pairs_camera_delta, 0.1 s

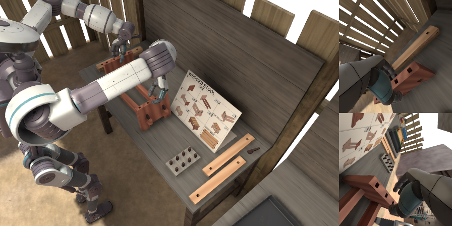R -95 -88 1480, -54 73 42, 50 68 -54, 43, tips 22 26 153, 30 89 155, 6 90 154. L -345 -369 1748, -15 85 51, 63 47 -61, 42, tips 21 -27 153, 30 -89 154, 6 -89 154. Base. Camera 1323, 0 -61 -79

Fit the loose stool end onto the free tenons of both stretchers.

R: position x=+0 y=+0 z=+0 grip=-1 thumb thumb_x=+0 thumb_y=+0 thumb_z=+0 index index_x=+0 index_y=-1 index_z=+0 middle middle_x=+0 middle_y=+0 middle_z=+0 | L: position x=+0 y=+1 z=+1 grip=-14 thumb thumb_x=+0 thumb_y=-8 thumb_z=+0 index index_x=+0 index_y=+8 index_z=+0 middle middle_x=+0 middle_y=+8 middle_z=+0 | base forward=+0 left=+0 turn_left=+0.0
